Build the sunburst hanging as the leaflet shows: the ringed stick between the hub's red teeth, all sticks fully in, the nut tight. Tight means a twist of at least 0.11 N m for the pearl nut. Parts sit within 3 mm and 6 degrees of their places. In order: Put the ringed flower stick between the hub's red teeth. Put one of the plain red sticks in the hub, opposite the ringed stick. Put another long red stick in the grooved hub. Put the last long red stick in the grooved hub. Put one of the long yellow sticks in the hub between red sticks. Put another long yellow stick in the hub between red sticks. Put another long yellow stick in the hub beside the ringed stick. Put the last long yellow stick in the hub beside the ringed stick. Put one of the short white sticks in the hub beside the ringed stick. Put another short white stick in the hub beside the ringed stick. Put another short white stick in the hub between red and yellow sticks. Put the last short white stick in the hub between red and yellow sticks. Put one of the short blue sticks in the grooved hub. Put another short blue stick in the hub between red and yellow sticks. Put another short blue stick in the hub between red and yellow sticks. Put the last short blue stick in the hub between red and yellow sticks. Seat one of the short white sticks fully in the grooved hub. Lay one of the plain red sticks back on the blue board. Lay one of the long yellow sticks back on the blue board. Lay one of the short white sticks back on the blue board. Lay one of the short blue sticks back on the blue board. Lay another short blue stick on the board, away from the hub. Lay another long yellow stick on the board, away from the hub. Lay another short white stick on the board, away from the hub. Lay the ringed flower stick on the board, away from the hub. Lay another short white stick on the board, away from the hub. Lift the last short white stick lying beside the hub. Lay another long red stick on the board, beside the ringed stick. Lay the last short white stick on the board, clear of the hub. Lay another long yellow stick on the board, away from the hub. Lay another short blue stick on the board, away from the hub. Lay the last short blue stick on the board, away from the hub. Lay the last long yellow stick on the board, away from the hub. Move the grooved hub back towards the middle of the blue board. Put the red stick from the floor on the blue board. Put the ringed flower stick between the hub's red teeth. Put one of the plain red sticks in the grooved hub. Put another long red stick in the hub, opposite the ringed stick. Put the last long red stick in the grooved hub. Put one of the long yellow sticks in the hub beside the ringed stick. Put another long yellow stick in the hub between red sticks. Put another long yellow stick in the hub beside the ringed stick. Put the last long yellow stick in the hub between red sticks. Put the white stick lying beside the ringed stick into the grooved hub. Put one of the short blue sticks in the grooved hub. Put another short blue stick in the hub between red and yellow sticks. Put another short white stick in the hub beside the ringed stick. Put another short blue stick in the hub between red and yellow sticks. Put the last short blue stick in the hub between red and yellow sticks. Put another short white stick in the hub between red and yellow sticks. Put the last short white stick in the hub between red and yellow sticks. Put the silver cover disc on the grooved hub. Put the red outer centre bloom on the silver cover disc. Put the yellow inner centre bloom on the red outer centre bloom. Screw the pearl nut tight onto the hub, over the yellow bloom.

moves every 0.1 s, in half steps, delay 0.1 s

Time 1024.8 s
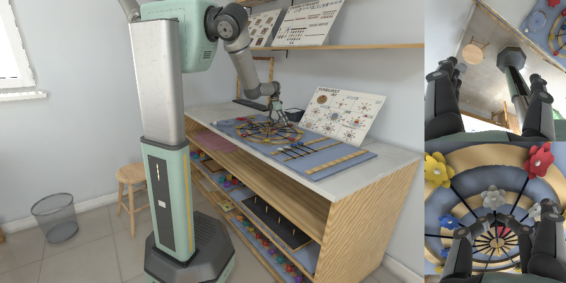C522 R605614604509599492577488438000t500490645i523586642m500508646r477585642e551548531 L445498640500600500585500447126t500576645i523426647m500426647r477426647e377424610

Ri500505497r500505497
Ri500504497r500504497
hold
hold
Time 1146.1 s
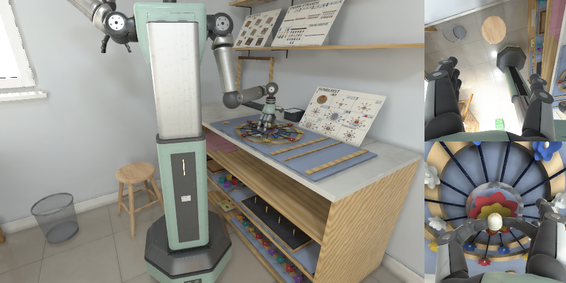C522 R589614585500600500418500442019t500480628i523578645m500517630r477578645e527560535 L356498611500600500598500519126t500576645i523426647m500426647r477426647e327424543

R501504496500504500500
hold
R501500498t500510495m500482491
R501500498500496500500t500504498m500492497
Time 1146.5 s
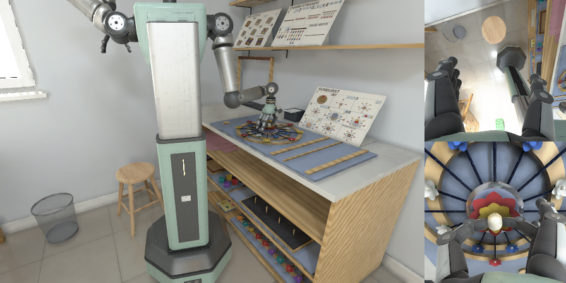C522 R589614585500600500417500444019t500480628i523578645m500517630r477578645e527560535 L356498611500600500598500519126t500576645i523426647m500426647r477426647e327424543

R501502498500492500500t500499500m500499500e488504507
R501502496500480500500m500501500e478506512
R501500498500462500500t500499500
R501500498502432501500t500499500
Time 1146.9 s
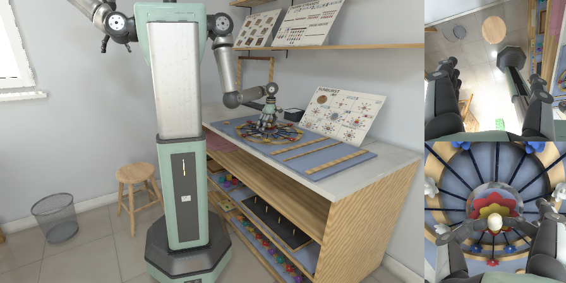C522 R589614585500600499424499435022t500478628i523578645m500519630r477578645e524561536 L356498611500600500598500519126t500576645i523426647m500426647r477426647e327424543

R501500498501402502500t500498500m500502500
R501498498499388502500t500497500m500502499
R501496498502386501500
R501496498502384501500m500501500
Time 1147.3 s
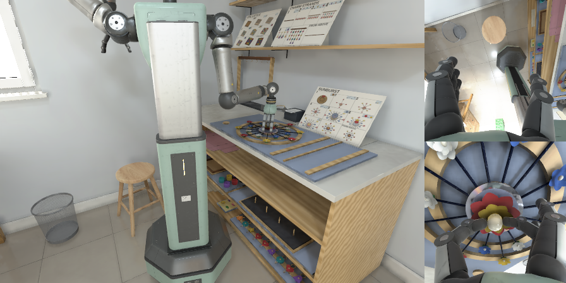C522 R589613585499600500498500400027t500476628i523578645m500521630r477578645e518562539 L356498611500600500598500519126t500576645i523426647m500426647r477426647e327424543

R500498500502384501500
R501500498502384501500t500500501i500511494m500501501r500511494
R501500498502386501500i500517491r500514492
R501500498500388500500m500501501r500517489
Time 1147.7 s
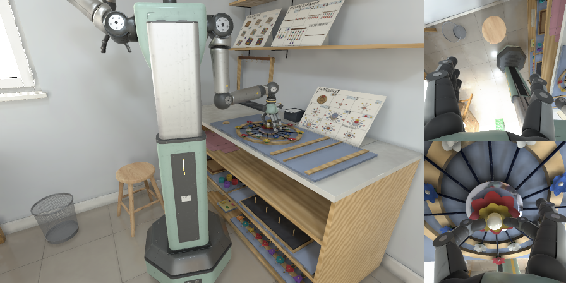C522 R589613585499600500576500435028t500475628i523586641m500522630r477585642e512563543 L356498611500600500598500519126t500576645i523426647m500426647r477426647e327424543

R501500498500388500500i500513491m500501500r500513491
R501500498502390501500i500510492r500510493
R500500500501388502500m500501500r500507495
R501500498499386502500r500505496
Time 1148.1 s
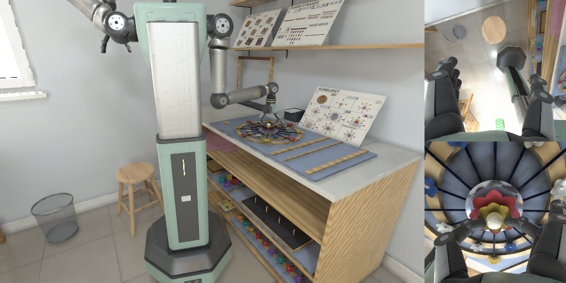C522 R589613585499600500599501514029t500475629i523600631m500522631r477599632e508563547 L356498611500600500598500519126t500576645i523426647m500426647r477426647e327424543

R501500498500386500500i500502498r500503497
R501500498502386501500
R501500498501384502500i500501499
R501500498501386502500
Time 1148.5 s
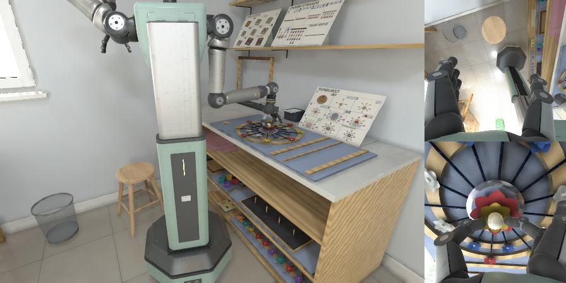C522 R589613585500600500561500579029t500475629i523602630m500523631r477602629e505563553 L356498611500600500598500519126t500576645i523426647m500426647r477426647e327424543

R501500498501388502500
R501500498500420500500
R502498499500466500500
hold
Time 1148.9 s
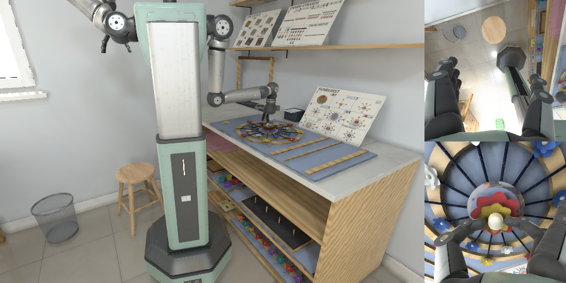C522 R589613585500600500497500600029t500475629i523603629m500523631r477602629e505563557 L356498611500600500598500519126t500576645i523426647m500426647r477426647e327424543

hold
Rt500501500m500499500
R500500500t500504500m500496500
R500498500500502500500t500505500m500495500
R500498500500504500500m500495500
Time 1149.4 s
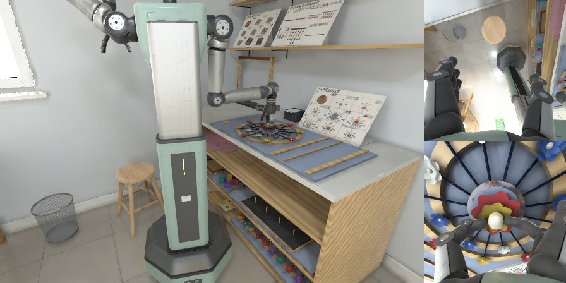C522 R589613585499600500498500600025t500478629i523603629m500520631r477602629e505563557 L356498611500600500598500519126t500576645i523426647m500426647r477426647e327424543

R501500498500504500500t500503500m500500499
R501500498500508500500t500502499i500499501m500494497r500499501
R501502498500512500500t500507496i500495505m500486492r500497503
R501504498500526500500t500511493i500494505m500479488r500495504
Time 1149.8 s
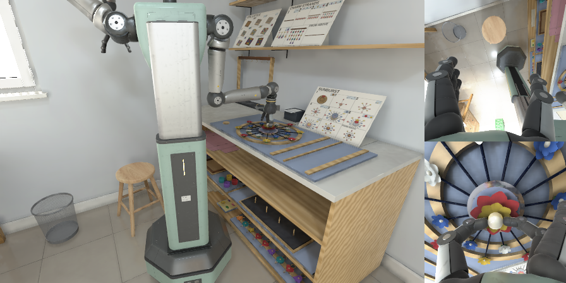C522 R589613585499600500502500600022t500479629i523602629m500519630r477602629e505563556 L356498611500600500598500519126t500576645i523426647m500426647r477426647e327424543

R501504498500542500500t500511493i500494505m500479488r500494505
R501504498500544500500t500512494i500494505m500479489r500494505
R501504498500538500500i500494505r500494505
R501504498500540500500i500493505r500493505
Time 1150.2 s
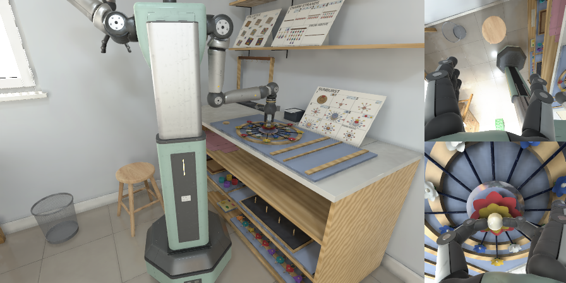C522 R589614586499600500533500594020t500480628i523595636m500518629r477595635e505563554 L356498611500600500598500519126t500576645i523426647m500426647r477426647e327424543

R501504498500546500500r500493504
R501504498498550499500r500493504
R501502498498552499500i500496503r500493504
R502504499500552500500i500495503r500493504
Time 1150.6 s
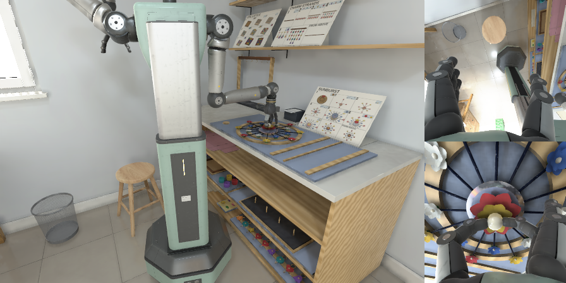C522 R589614586500600500565500576020t500480628i523589640m500518630r477587640e506563551 L356498611500600500598500519126t500576645i523426647m500426647r477426647e327424543

R503504497500554500500i500496502r500493504
R501504496500552500500i500499500r500493503
R501504498500552500500i500499500
R502502499499554502500i500497502
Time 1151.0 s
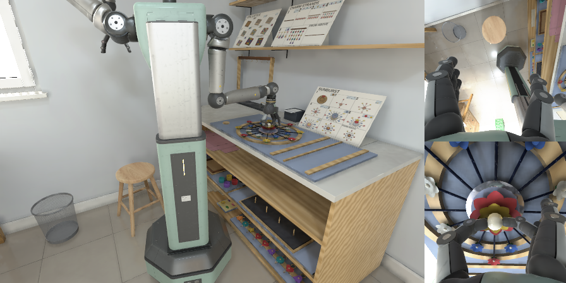C522 R589614586500600500589500545020t500480628i523585642m500518630r477579644e507563549 L356498611500600500598500519126t500576645i523426647m500426647r477426647e327424543

R503504497499552502500
R501504496498552499500t500512493i500496502
R501502498498552499500i500499500
R501502496500554500500
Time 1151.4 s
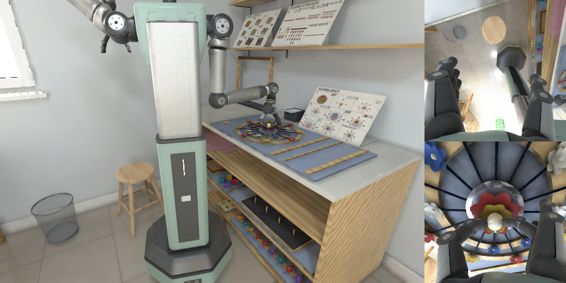C522 R589614585500600500599500512020t500480628i523581644m500518630r477578645e508563547 L356498611500600500598500519126t500576645i523426647m500426647r477426647e327424543

R501504496500554500500i500499500
R501504496500552500500i500497501
R501502496499552502500
R503502497499552502500
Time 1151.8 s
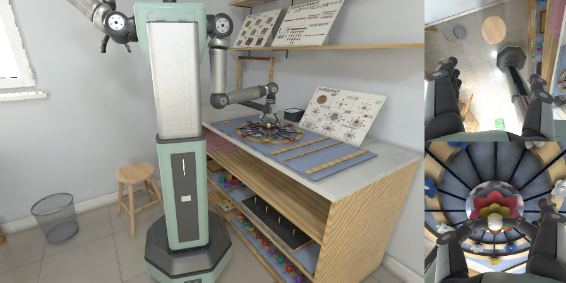C522 R589614585500600500596500473020t500480628i523580644m500518630r477578645e510563545 L356498611500600500598500519126t500576645i523426647m500426647r477426647e327424543

R503504497500552500500
R501504496500554500500
R501502498500554500500
R501502498500552500500
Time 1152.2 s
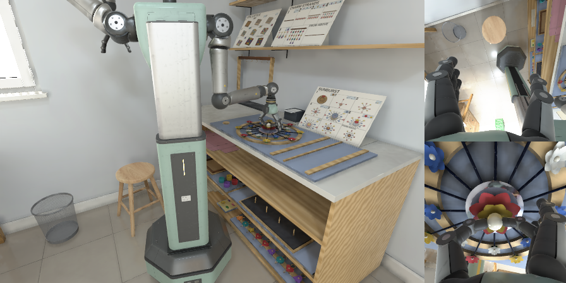C522 R589614585500600500578500438020t500480628i523579645m500517630r477578645e512563543 L356498611500600500598500519126t500576645i523426647m500426647r477426647e327424543

R501504496500552500500
R503504497499554502500
R503502497499554502500
R503502497500552500500
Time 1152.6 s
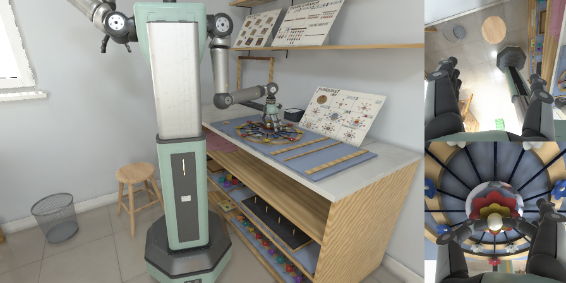C522 R589614585500600500544500410020t500480628i523579645m500517630r477578645e515562541 L356498611500600500598500519126t500576645i523426647m500426647r477426647e327424543

R501504496500552500500
R501504496500542500500
R503502497500530500500
R503502497500522500500
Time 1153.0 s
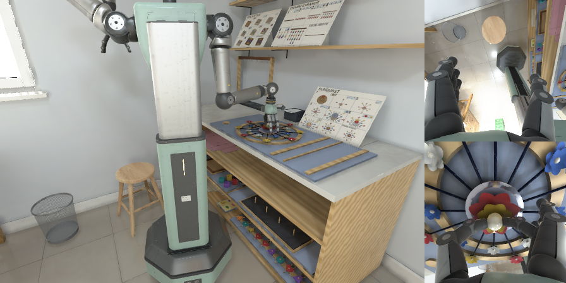C522 R589614585500600500517500401019t500480628i523579645m500517630r477578645e517562539 L356498611500600500598500519126t500576645i523426647m500426647r477426647e327424543

R503504497500518500500
R501500498500496500500
hold
hold
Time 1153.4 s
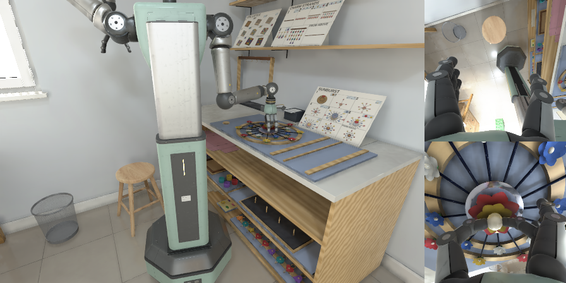C522 R589614585500600499513499401019t500480628i523579645m500517630r477578645e517562539 L356498611500600500598500519126t500576645i523426647m500426647r477426647e327424543

hold
hold
R502500499502502501500
R502502499502512501500
R502502499500524500500
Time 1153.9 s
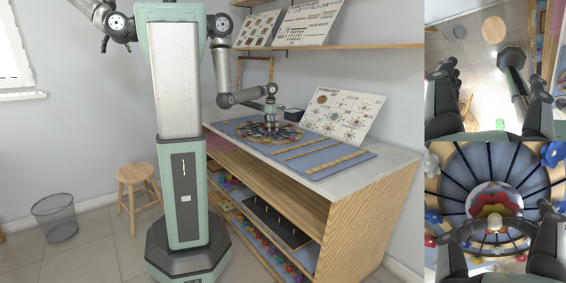C522 R589614585500600500507500400019t500480628i523579645m500517630r477578645e517562539 L356498611500600500598500519126t500576645i523426647m500426647r477426647e327424543

R502502499500528500500
R501502498500526500500
R501504498500520500500
R503502497502514501500
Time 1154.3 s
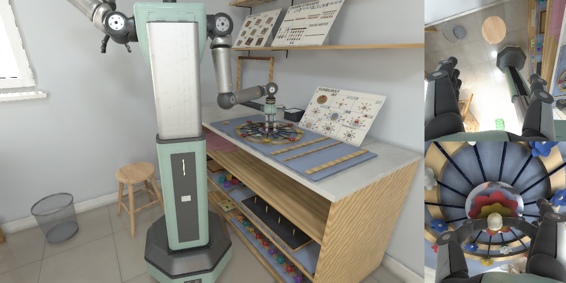C522 R589614585500600499492499400019t500480627i523579645m500517630r477578645e519562538 L356498611500600500598500519126t500576645i523426647m500426647r477426647e327424543

R503502497502512501500
R503502497500512500500
R503502497500510500500
R503502497500510500500
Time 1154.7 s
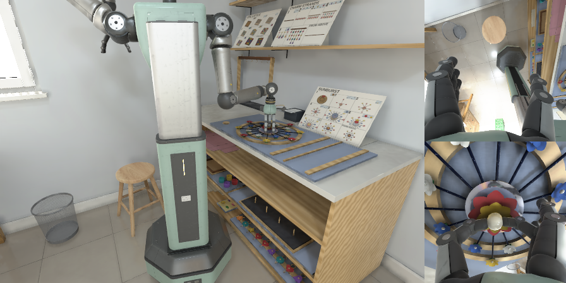C522 R588614586500600500484500401019t500480627i523579645m500517630r477578645e519562538 L356498611500600500598500519126t500576645i523426647m500426647r477426647e327424543

R503504497500510500500
R503504497501512502500
R501500498500498500500
hold
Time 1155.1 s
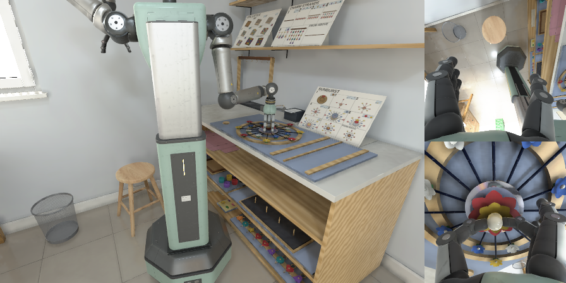C522 R588614586501600499482499402019t500480627i523579645m500517630r477578645e520562538 L356498611500600500598500519126t500576645i523426647m500426647r477426647e327424543

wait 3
Rt500508497m500486494
Rt500502499m500496499
Rt500499500m500500501
Rm500501500
Rt500499500
R502500499t500499500m500501500
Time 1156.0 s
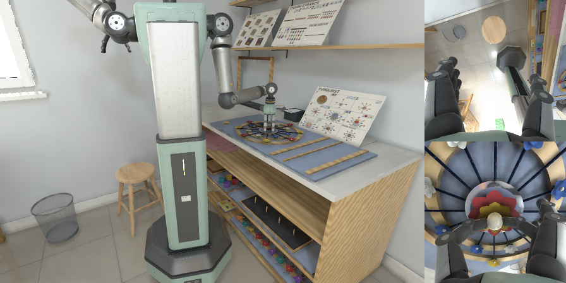C522 R588614586501600499482499402022t500478627i523579645m500519630r477578645e520562537 L356498611500600500598500519126t500576645i523426647m500426647r477426647e327424543

Rt500497500i500503499m500504499r500503499
Rt500496500
Rm500504500
Rt500497500m500501500
R500498500
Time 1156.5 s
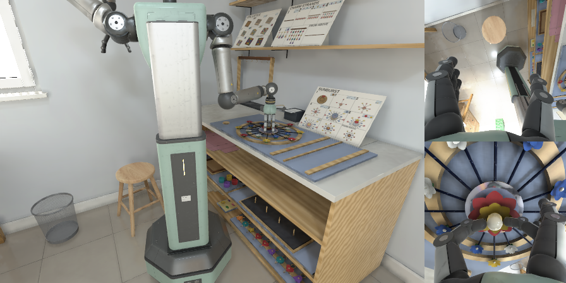C522 R589614585501600499482499402029t500476627i523582644m500522630r477580644e520562538 L356498611500600500598500519126t500576645i523426647m500426647r477426647e327424543

R500492500t500498501
R501480498t500499501i500503498r500503498
R501462496t500501501i500511493r500512493
R500448494502500499500t500501501i500514492m500501501r500514492
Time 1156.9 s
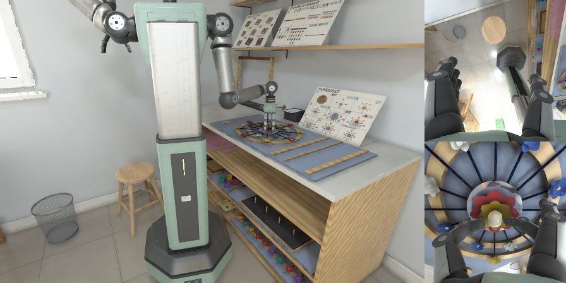C522 R589608585501600499482499402030t500475628i523587640m500522630r477586640e522561534 L356498611500600500598500519126t500576645i523426647m500426647r477426647e327424543

R500436487506500493500i500515490r500513492
R498426479509500490500i500511492r500510493
R497424468513500485500i500507494r500509493
R497426460516500480500i500504496
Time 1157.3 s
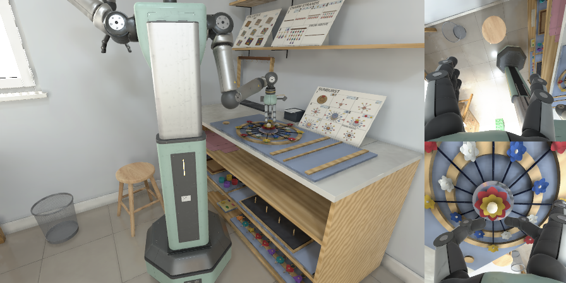C522 R588594581509599506482507402030t500475628i523600632m500523631r477598633e522558525 L356498611500600500598500519126t500576645i523426647m500426647r477426647e327424543

R496438457519498478500
R496450457519498478500i500502498
R497466462514500481500r500501499e441504510
R498480470510500486500e465500506
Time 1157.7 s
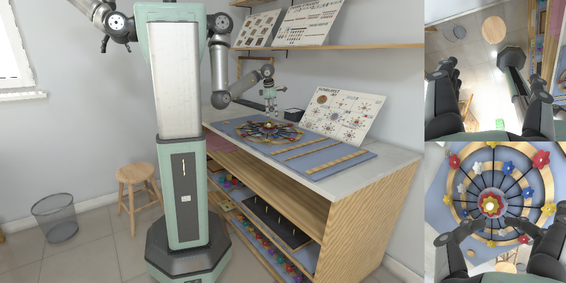C522 R588583573524595519485523404030t500475628i523602629m500523631r477602630e508558524 L356498611500600500598500519126t500576645i523426647m500426647r477426647e327424543

R501492484e485500502
hold
hold
hold
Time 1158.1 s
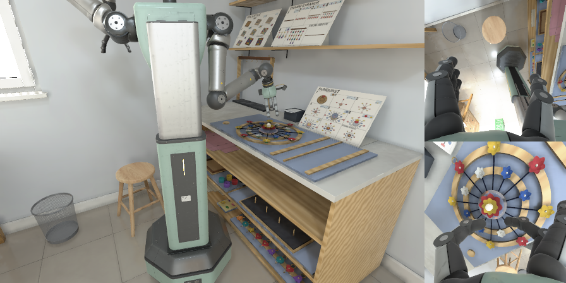C522 R588581571527594521486526404030t500475628i523602629m500523631r477602629e506559525 L356498611500600500598500519126t500576645i523426647m500426647r477426647e327424543

hold
hold
hold
hold
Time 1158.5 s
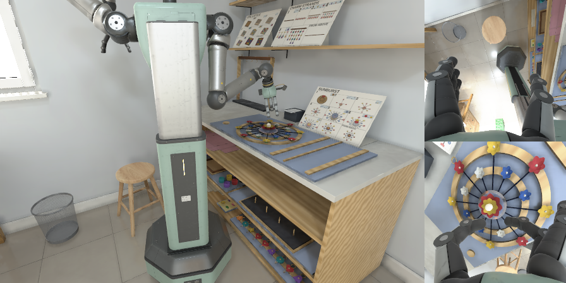C522 R587582571527594521486525404030t500475628i523602629m500523631r477602629e506558525 L356498611500600500598500519126t500576645i523426647m500426647r477426647e327424543

hold
hold
hold
hold
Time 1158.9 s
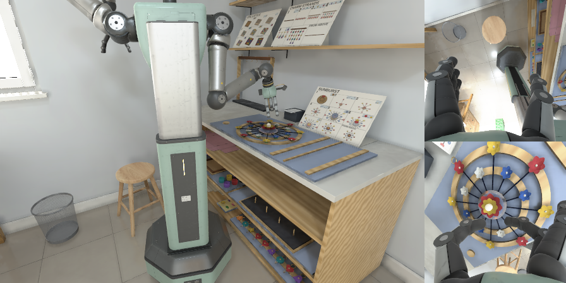C522 R588582571527594521486525404030t500475628i523602629m500523631r477602629e506558525 L356498611500600500598500519126t500576645i523426647m500426647r477426647e327424543

done
